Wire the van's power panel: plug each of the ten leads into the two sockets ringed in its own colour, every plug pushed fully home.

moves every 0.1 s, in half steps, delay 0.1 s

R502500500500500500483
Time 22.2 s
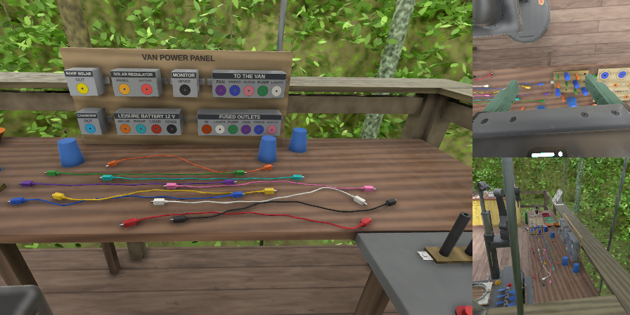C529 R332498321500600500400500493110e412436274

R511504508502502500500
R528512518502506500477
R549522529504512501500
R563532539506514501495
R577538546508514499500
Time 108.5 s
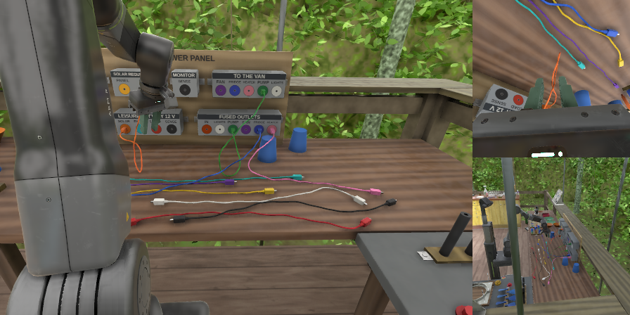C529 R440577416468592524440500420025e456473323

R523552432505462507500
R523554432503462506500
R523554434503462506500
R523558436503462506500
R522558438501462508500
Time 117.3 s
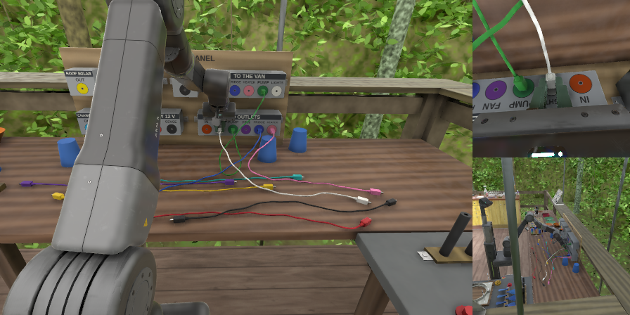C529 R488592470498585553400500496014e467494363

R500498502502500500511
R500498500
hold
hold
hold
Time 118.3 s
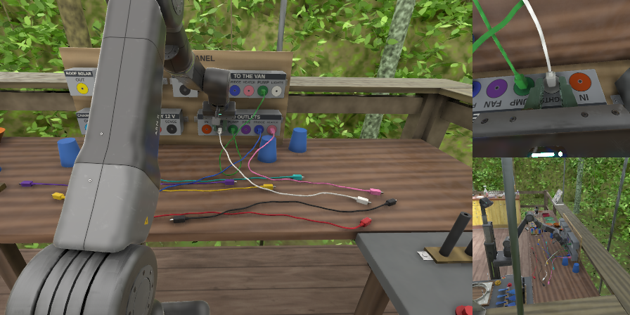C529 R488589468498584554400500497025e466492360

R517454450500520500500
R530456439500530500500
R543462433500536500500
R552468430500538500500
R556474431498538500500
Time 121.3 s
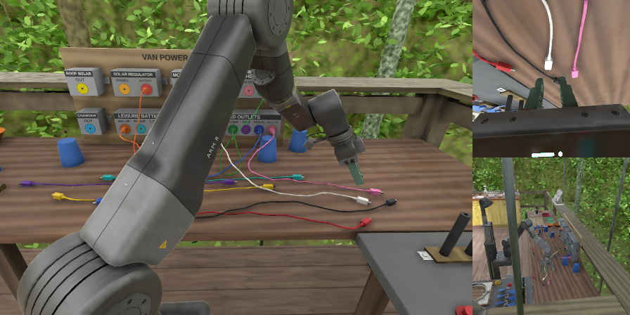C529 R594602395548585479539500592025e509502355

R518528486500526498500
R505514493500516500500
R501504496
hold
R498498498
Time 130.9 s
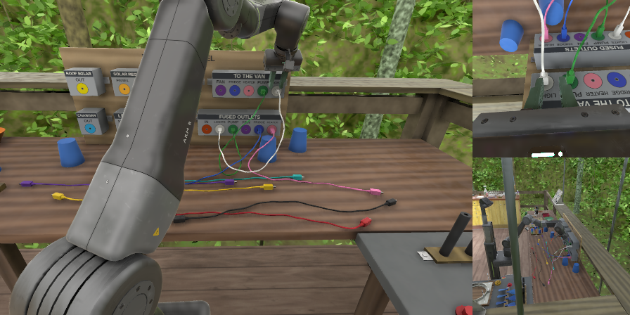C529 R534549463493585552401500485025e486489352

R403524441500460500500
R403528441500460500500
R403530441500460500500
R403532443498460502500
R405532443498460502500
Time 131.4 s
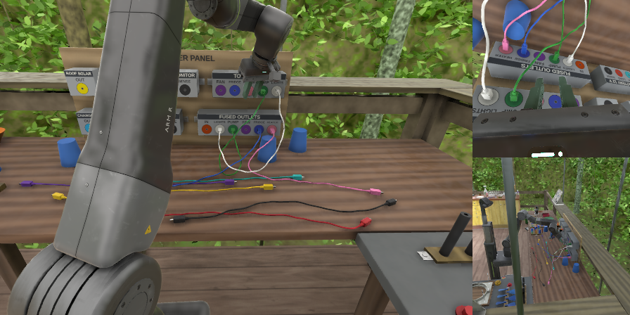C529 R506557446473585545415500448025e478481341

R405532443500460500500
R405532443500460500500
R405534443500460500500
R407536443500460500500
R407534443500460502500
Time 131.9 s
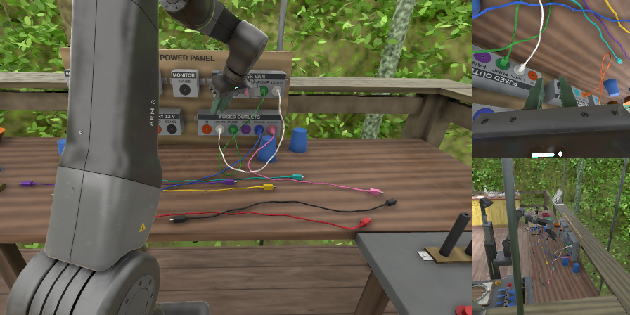C529 R481566431459585533439501421025e471477334

R407536443498462502500
R409536444500462500500
R409536444500460500500
R409538444500460500500
R409540444500460500500
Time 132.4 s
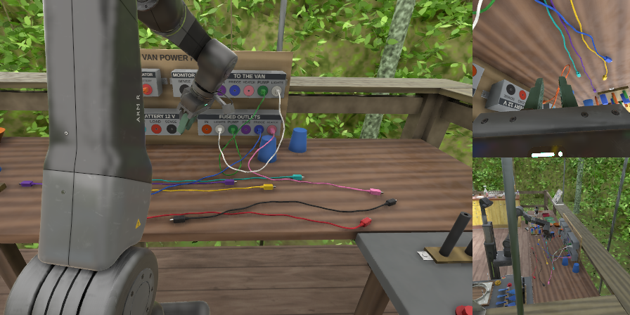C529 R458576418450585517468500405025e465475332

R411538444500460500500
R411538444498462502500
R411540444498462502500
R413542444500460500500
R414544446500460500500
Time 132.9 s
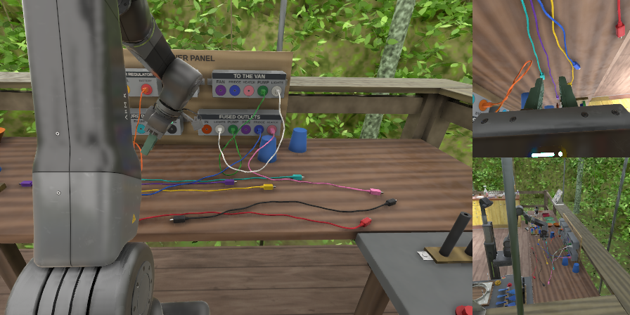C529 R434587404447585498503500400025e457476334

R416546447500460500500
R418548447500462502500
R426548450500462502500
R439546458500462500500
R458542470500466500500
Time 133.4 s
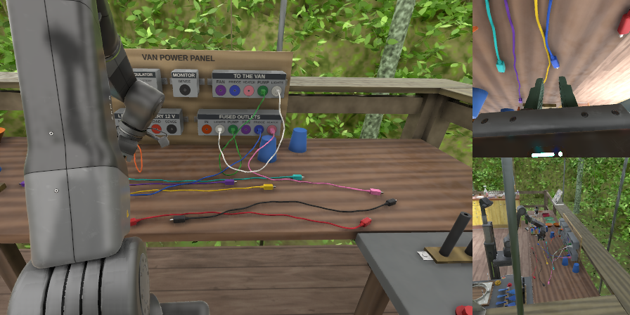C529 R413600390451585479539500408025e446480341

R476536483500472502500
R491520491500484502500
R499504496500494500500
hold
hold
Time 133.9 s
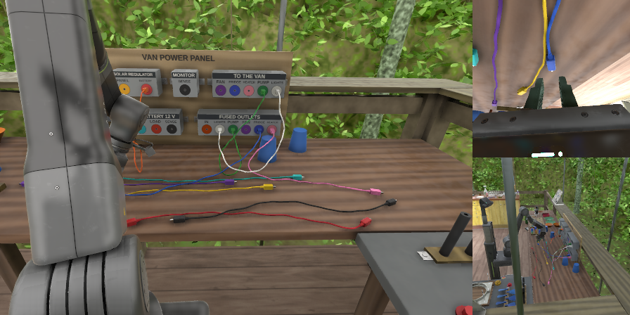C529 R408606387456585471554500416025e442483345

hold
R502500498
hold
R504502499
R504500499
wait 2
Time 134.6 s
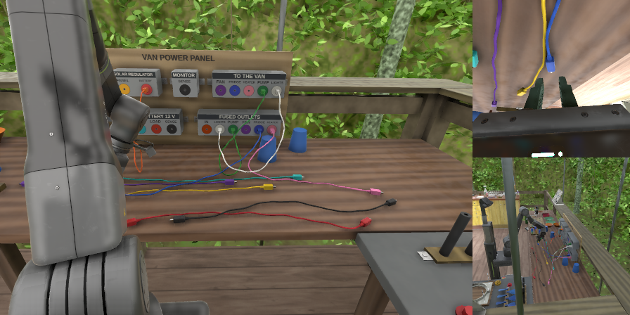C529 R409606387456585471554500416025e442483345

hold
R502508498500498500495
R504518499
R506526499500498500500
R504530499502498500500
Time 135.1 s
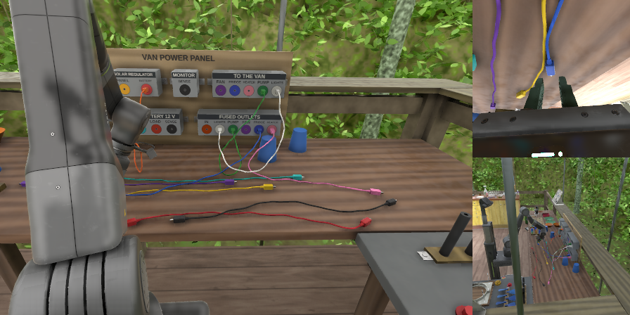C529 R409609387456585470555499417025e441485348

R502524500502498500500
R502512500
R502508498
R500508498
hold
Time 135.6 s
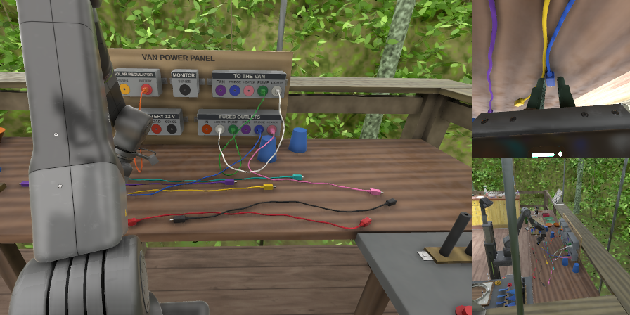C529 R410614387456585470556500417020e440487351

hold
R500498498500500500481
hold
hold
hold
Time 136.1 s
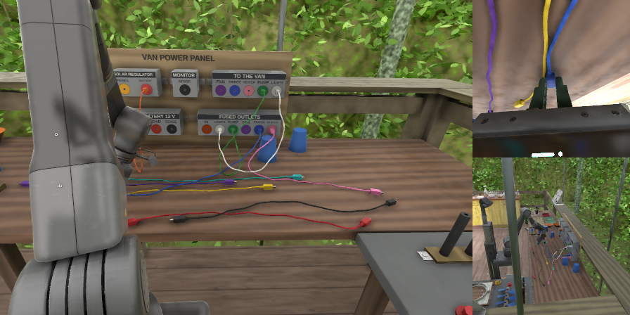C529 R409614387456585470556500417013e440487351

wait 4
R500498498
hold
hold
R506482499
R512466500500502500500
R526454505500510500500
R539450511500522500500
R552446519500532500500
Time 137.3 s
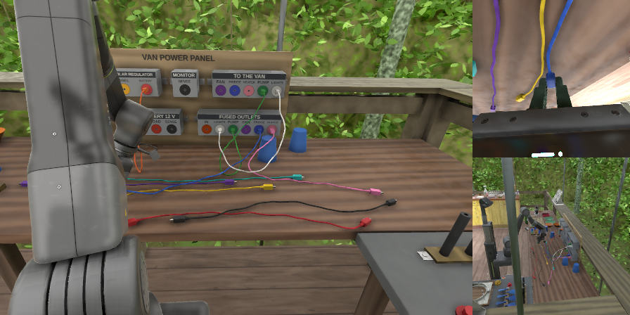C529 R413607388455585473552500414013e445483345

R559444524500538500500
R563448530500540500500
R562452534500540500500
R562454538500538500500
R563456539500538500500
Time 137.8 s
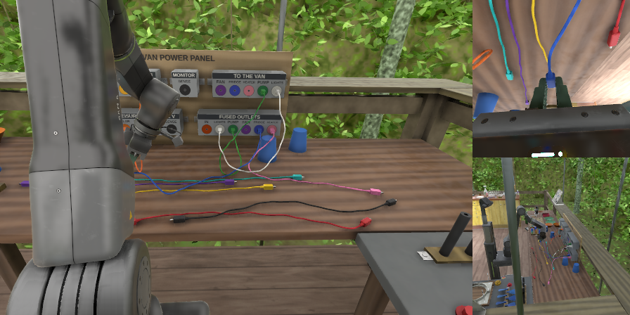C529 R429593396448585490519500402013e456477335

R563458543500540500500
R563458545500540500500
R562460547500540500500
R562460547500540500500
R562462549500540500500
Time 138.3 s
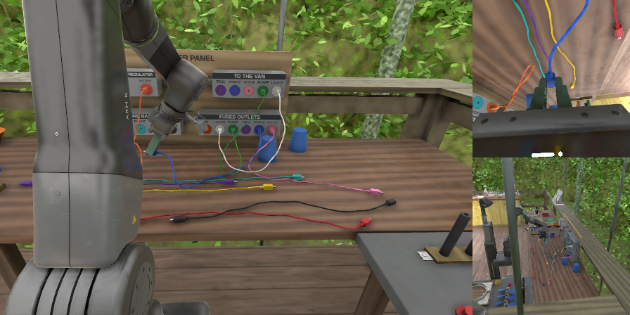C529 R446582408447585509482499402013e462475330

R562462551502540500500
R562464551502540500500
R564462551500540498500
R564464553500538498500
R562464553500538500500
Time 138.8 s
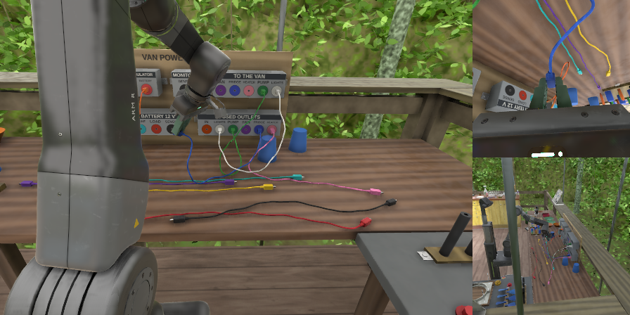C529 R463572422455585528448500415013e466475329

R562466553500540500500
R562466553502540500500
R561466555502540500500
R561466555500540500500
R561466555500540498500
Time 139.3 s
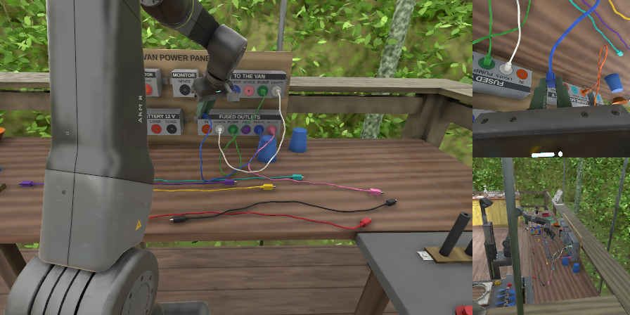C529 R480563437467584542421499439013e469476333

R561468556502540498500
R561468558502540500500
R559472558500540500500
R553476555500540498500
R544480552502540498500
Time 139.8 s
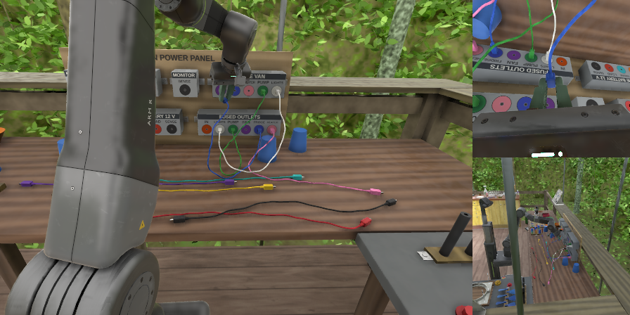C529 R496556453485585551404499472013e471480341

R531488542502536500500
R518496533502528500500
R508500517500516500500
hold
hold
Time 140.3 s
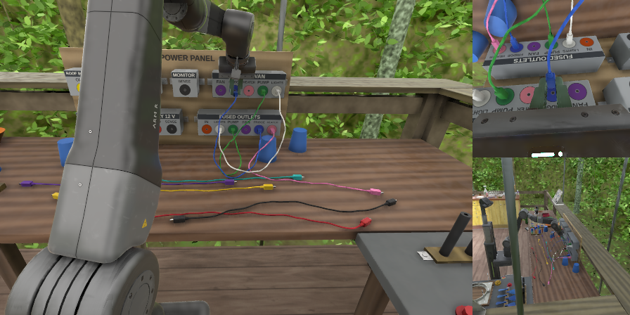C529 R502554462498584553400500496013e471483346

hold
hold
R498498498
R496498497
hold
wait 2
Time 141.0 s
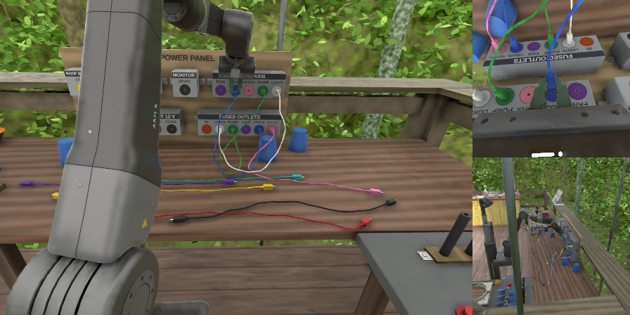C529 R502554462498584554400500496013e471482346

R498498512
R499498526502500498500
R498500530
R497498524
R498496518
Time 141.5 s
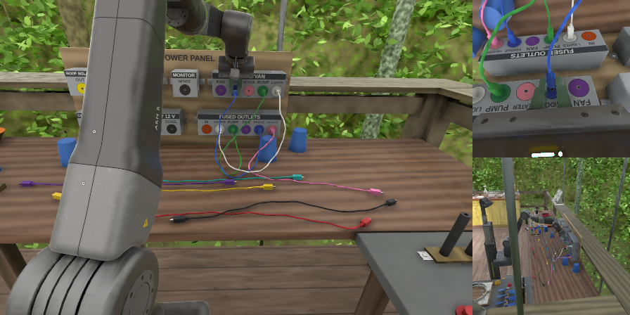C529 R501554468498584554400500496013e471485350

R498498514
R500498514
R498500518504500501500
R497502520
R497502524506500501500
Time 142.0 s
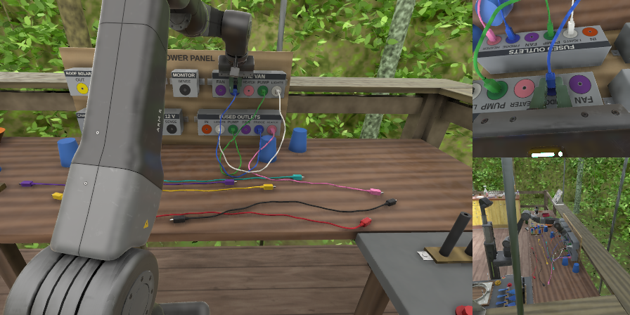C529 R502554470498584554400500496013e471487353

hold
R498502516
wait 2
R499500508
R498498502502500500511
R498498500
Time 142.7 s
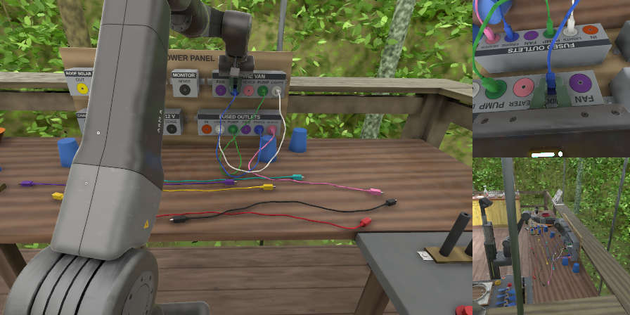C529 R502554471498585553400500496013e471487353

R498498500
hold
R501496496
R500486488
R501476480500502500500
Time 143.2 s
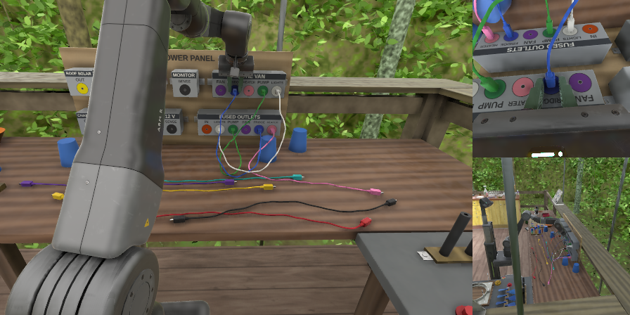C529 R501554470498584554400500496024e471487352

R502466468500512500500
R502464458500522500500
R499484445500528500500
R498512439500534500500
R496532437500536500500
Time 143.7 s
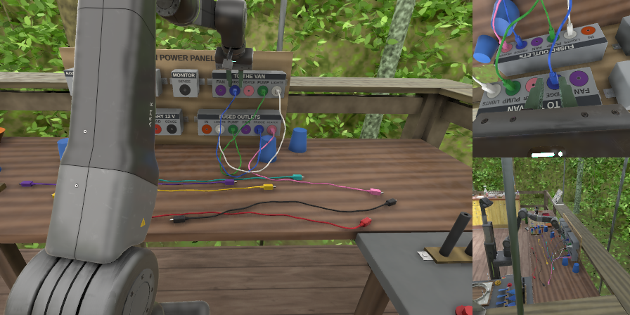C529 R502549459509584553401499517024e468480341

R494538439500536500500
R496542441498536500500
R495544443498538500500
R497546443500538500500
R497548443500538500500
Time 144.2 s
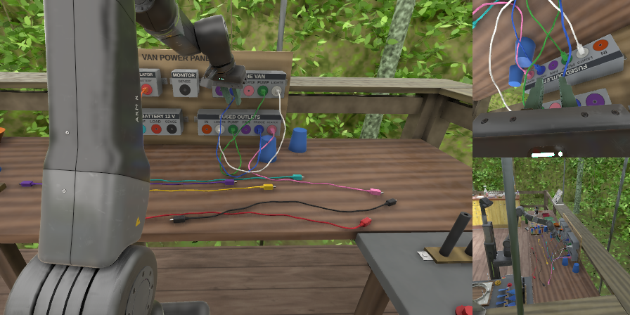C529 R501561443526584547413500549024e464476334

R497550445500536500500
R495552449500536500500
R496554451500538500500
R498556453498538500500
R496558453498538500500
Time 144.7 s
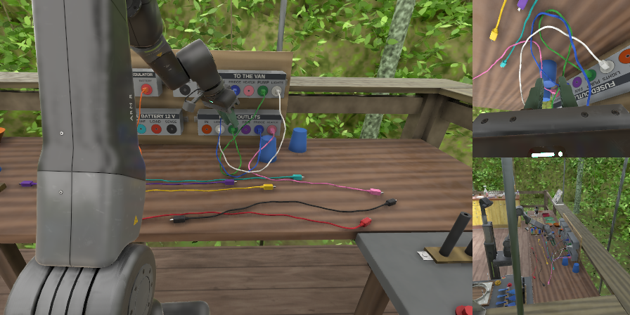C529 R500575430540584535434500575024e462476334

R496558455500536500500
R498560457502536502500
R497562461500538502500
R497562463500538500500
R496564467500536500500
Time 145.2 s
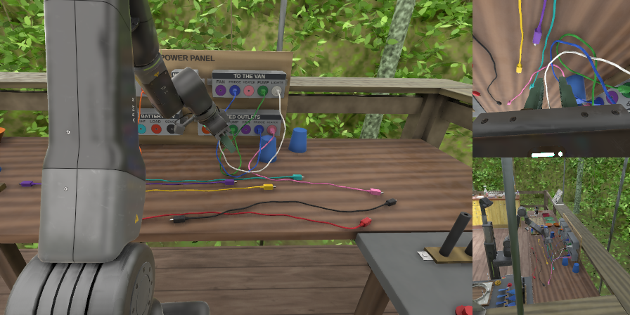C529 R499592420550585520463500593024e460480342

R498560469500536500500
R499554476500536500500
R498542484500532502500
R499530490500526502500
R499514494500516500500
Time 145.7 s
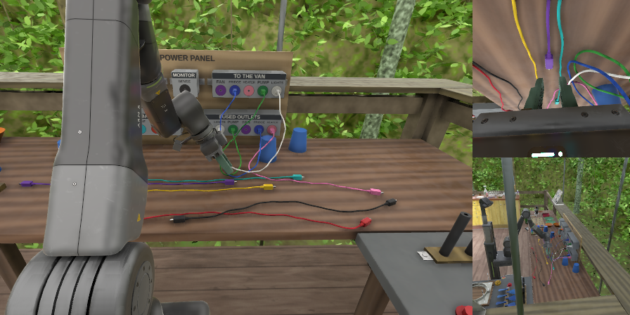C529 R499605415553585504492500600024e459486353

hold
hold
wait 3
R502500500
hold
hold
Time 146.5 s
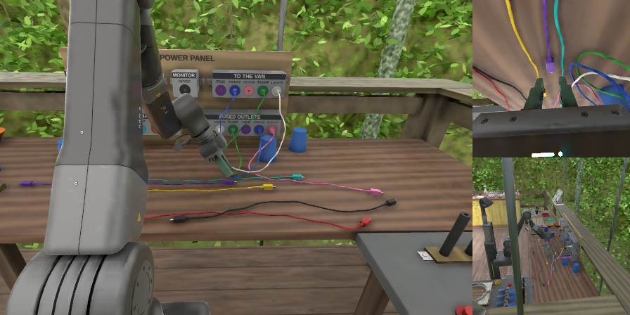C529 R499606415553585503495500600024e459487354

hold
R500506498500500500496
R500516498
R500528498500502500500
R500530498
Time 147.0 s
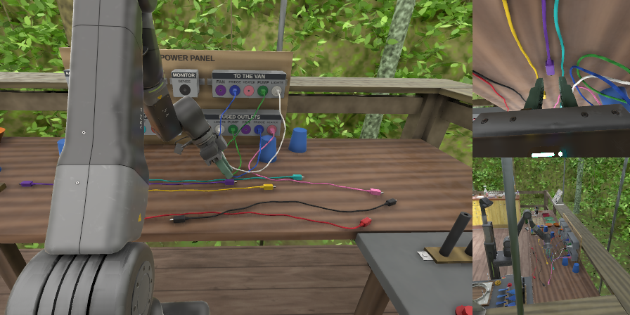C529 R499609415553585502495500600021e459489356

R500524498
R500512498
R500508498
R500508498
hold
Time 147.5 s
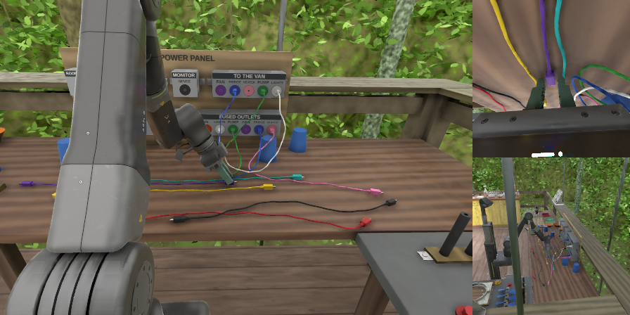C529 R499614415553585502495500600020e459491359

hold
R500498498500500500480
hold
hold
hold
hold
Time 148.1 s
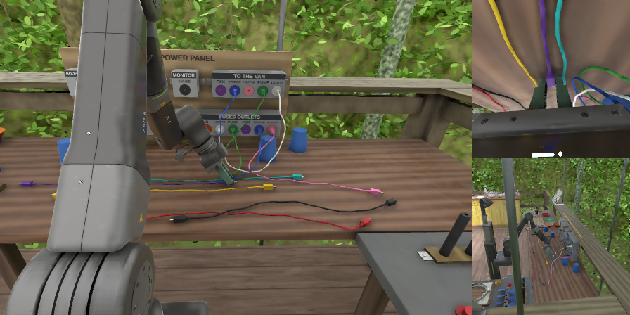C529 R499614415553585502495500600013e459491360

hold
R500484498
R502468498500498500500
R506452501500490500500
R510442503500480500500
R514434504500470500500
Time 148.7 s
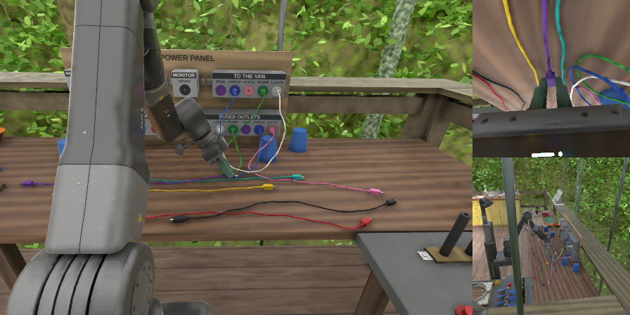C529 R501605415553585506488500599013e460486353

R516428504500466500500
R519426507500464500500
R521428509500462500500
R523430507500462500500
R525430507502464500500
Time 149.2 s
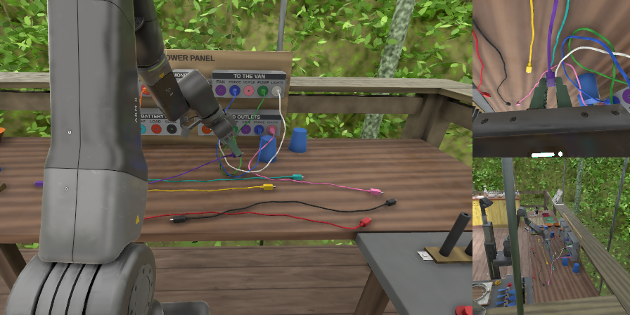C529 R506586417547585523456501590013e463477336

R531432508502464500500
R535436511500464498500
R543446514500464498500
R550458517500464500500
R558484520500462500500
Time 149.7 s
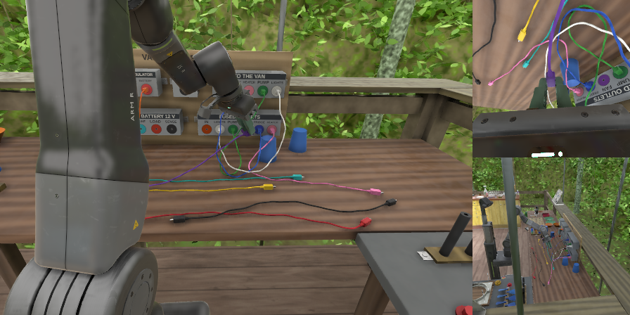C529 R516571421537585538429500570013e467473326

R557514524500462498500
R547538528500462498500
R534548533500464500500
R521546543500464500500
R509538556500462500500
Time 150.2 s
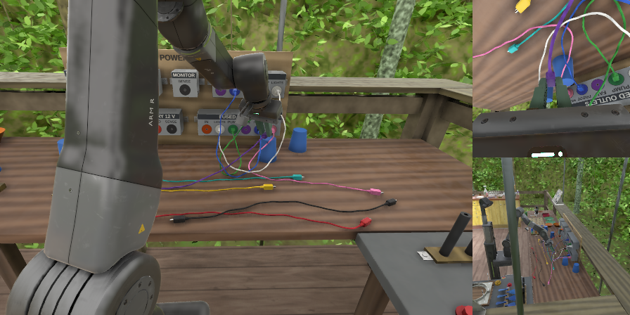C529 R528580430522585548409500542013e475478336

R498526564500462498500
R491516569500462498500
R483512570500462500500
R477514568500464500500
R468516562500468500500
